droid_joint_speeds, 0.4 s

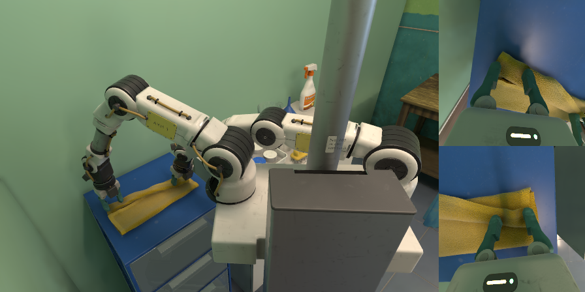R joints -69 81 1 43 -15 35 32, 307 400 35, 27 30 -91, 75 -66 0, 36. L joints 74 58 0 89 0 34 -20, 181 614 27, 0 0 -100, 81 -59 0, 36. Torso joints 779. Camera -457 126 748, 80 12 -59, 10 -99 -6

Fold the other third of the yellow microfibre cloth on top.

[-0.01, 0.01, 0.00, -0.01, 0.00, 0.00, 0.01, 0.49, 0.00, 0.02, 0.00, -0.02, 0.00, -0.01, 0.00, 0.49, 0.000]
